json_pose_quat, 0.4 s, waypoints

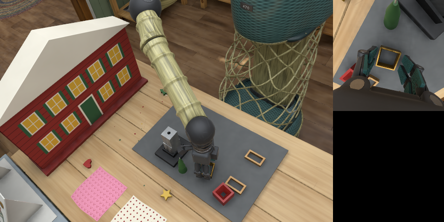R 765 266 43, -1 0 -100, -88 -47 0, 66. Base. Camera 1079 629 992, -32 -54 -78, -72 67 -17
{"arm": {"position": [0.765, 0.266, 0.043], "rotation": [0.000, 0.857, -0.515, -0.004], "gripper": 0.066}, "base": [0.000, 0.000, 0.000]}

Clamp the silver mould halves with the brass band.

{"arm": {"position": [0.766, 0.267, 0.031], "rotation": [-0.002, 0.857, -0.516, 0.000], "gripper": 0.025}}
